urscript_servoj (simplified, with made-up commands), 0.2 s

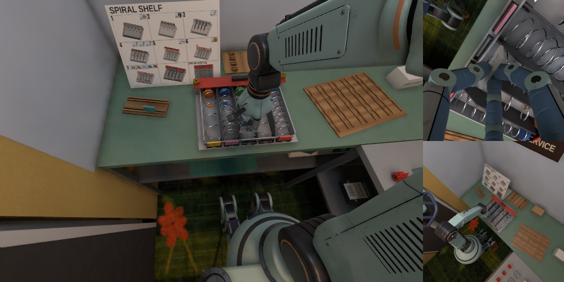R joints -10 -2 125 -2 51 6, 310 59 126, -7 0 -100, 99 10 -7, 1, tips 0 -11 147, 6 4 146, -6 4 145. Torso joints 174. Base. Camera 39 204 602, 42 -4 -90, -9 -100 0
servoj([-0.1810, -0.0397, 2.1743, -0.0324, 0.8880, 0.1046])
rq_move(253)
set_thumb([0.000, -0.011, 0.147])
set_index([0.006, 0.004, 0.146])
set_middle([-0.006, 0.004, 0.145])
set_torso([0.174])
set_base([0.000, 0.000, 0.0000])

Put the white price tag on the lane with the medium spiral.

servoj([-0.1239, -0.0157, 2.2587, -0.0277, 0.7831, 0.1396])
rq_move(255)
set_thumb([0.000, 0.002, 0.140])
set_index([-0.009, -0.005, 0.136])
set_middle([0.008, -0.005, 0.136])
set_base([0.000, 0.000, 0.0001])
